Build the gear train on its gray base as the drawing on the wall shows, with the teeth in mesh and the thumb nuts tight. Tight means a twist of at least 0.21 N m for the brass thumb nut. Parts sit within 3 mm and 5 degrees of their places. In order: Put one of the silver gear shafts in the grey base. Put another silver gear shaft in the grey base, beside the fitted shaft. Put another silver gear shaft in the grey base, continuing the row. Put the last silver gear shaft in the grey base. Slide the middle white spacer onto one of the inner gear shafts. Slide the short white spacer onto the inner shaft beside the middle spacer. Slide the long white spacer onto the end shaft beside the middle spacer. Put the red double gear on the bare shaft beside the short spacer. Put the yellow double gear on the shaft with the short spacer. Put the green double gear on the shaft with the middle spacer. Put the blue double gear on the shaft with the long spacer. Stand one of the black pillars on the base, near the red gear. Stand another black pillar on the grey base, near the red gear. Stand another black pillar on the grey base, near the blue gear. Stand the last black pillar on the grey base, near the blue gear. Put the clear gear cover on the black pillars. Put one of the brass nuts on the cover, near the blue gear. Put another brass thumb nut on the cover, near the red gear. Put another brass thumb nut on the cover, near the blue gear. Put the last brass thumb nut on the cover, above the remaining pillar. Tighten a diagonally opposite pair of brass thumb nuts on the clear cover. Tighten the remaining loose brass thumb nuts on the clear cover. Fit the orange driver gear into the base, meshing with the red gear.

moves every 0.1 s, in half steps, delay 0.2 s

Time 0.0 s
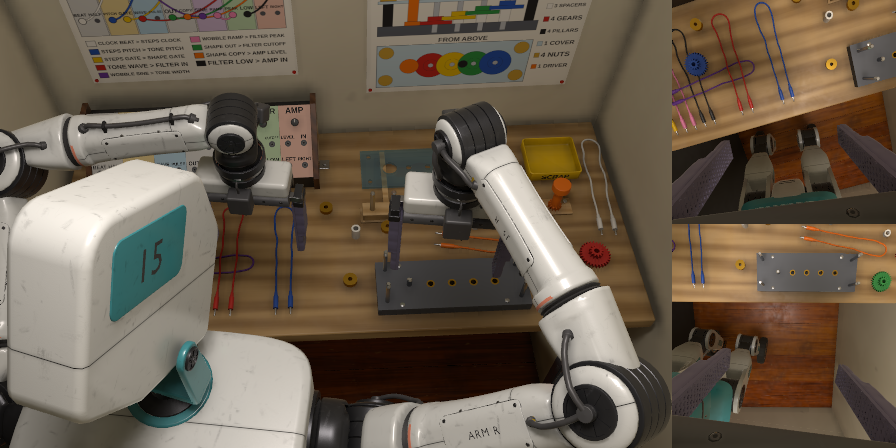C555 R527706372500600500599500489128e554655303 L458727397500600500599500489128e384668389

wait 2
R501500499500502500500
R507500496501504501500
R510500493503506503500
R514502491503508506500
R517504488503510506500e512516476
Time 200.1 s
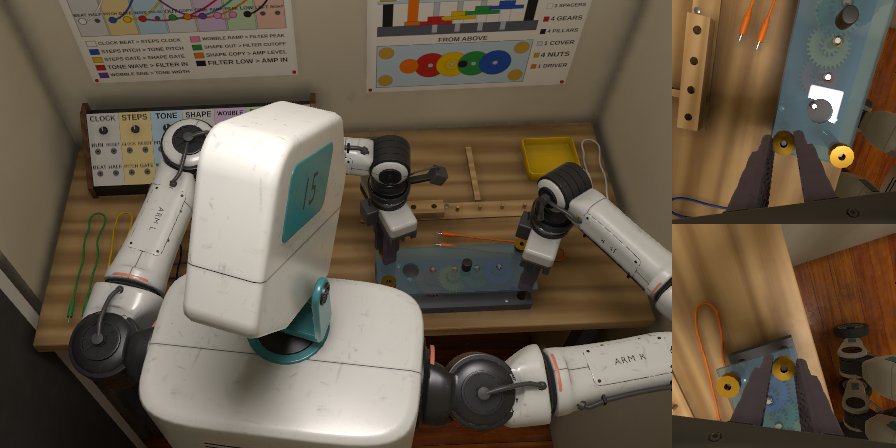C555 R573772404500600500441500419027e611704338 L510772419500600500518500402025e435698418

R500500500500608500500 L503500497499608499500
R500500500500608500500 L503500497499608499500
R500500500500608500500 L503500497499608499500e499508501
R501500501500608500500 L503500497499608499500
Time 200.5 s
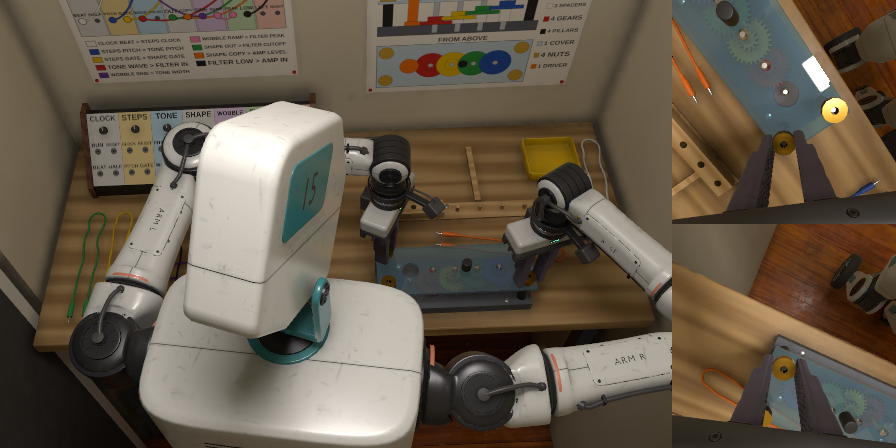C555 R573772404500600500401500489027e611703338 L510772419500600500439500421025e435701418

R501500501500608500500e499492501 L503500497500608500500
R501500501500608500500 L501500496500608500500
R501500501500608500500 L501500496499608499500e499506501
R501500501500608500500 L501500496500608500500
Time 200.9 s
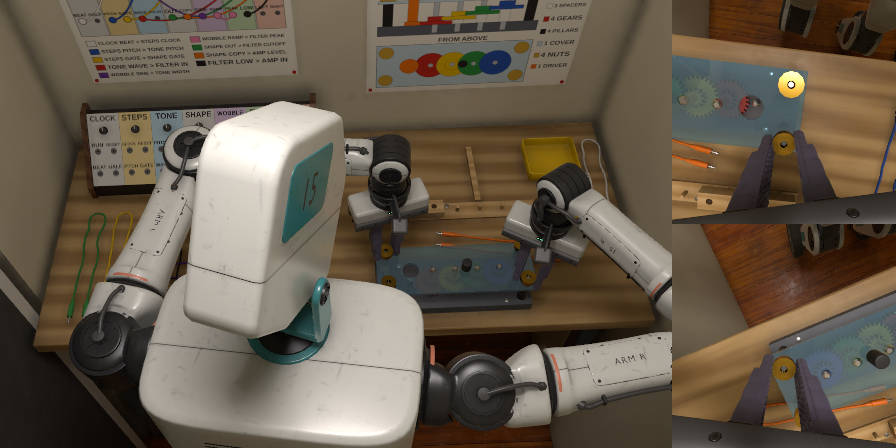C555 R573772404500600500425500566027e611703338 L510772419500600500400500492025e435703418

R501500501501608499510 L501500496500608500511
R501500501500608500500 L500500497499608501500e500506500
R501500501500592500500 L500500497499594501500
R500500500500514500500 L500500497500516500500
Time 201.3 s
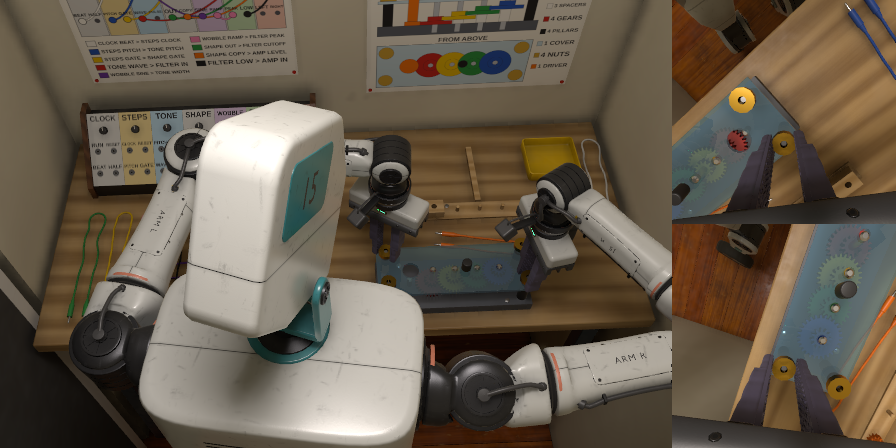C555 R573772404500600500499500600027e611703339 L511772419500600500427500568025e436704418

R499500499500432500500 L499500499500434500500e497496500
R499500499500398500500 L500500500500398500500
R500500500500394500500 L501500501500392500500e499490499
R500500500500392500500e499498501 L500500500500392500500
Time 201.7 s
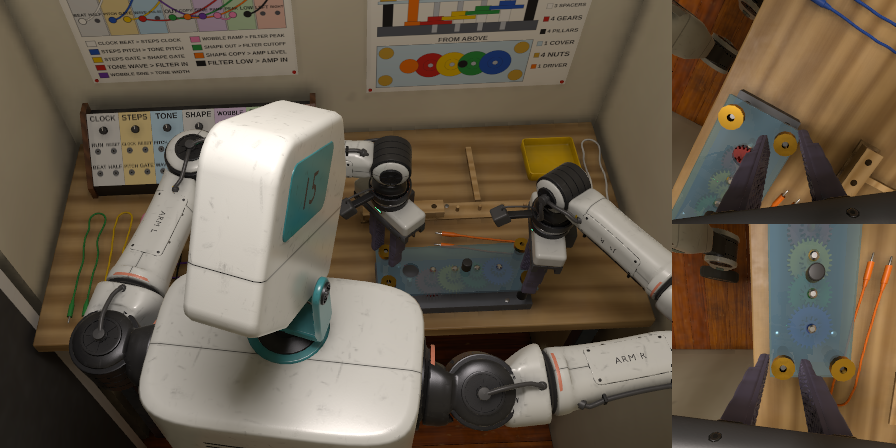C555 R573772404500600500491500600037e611703339 L510772419500600500422500563036e436704418

R500500500500392500500 L500500500500392500500
R500500500501392499500 L500500500499392499500e500494500
R501502499500392500500 L500500500499392499500
R500500500500392500500 L499500499500392500500e501488499
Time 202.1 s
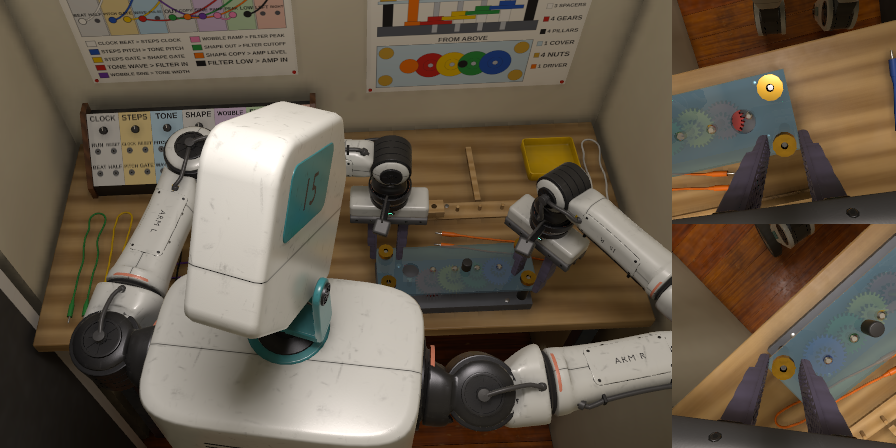C555 R573772404500600500420500561037e611703338 L511772419500600500401500485036e435702418

R500500500500394500500 L500500500499392501500
R500500500500394500500e499494501 L500500500499394501500
R500500500500392500500 L500500500500394500500
R500498500500392500500 L500500500500392500500e500484497
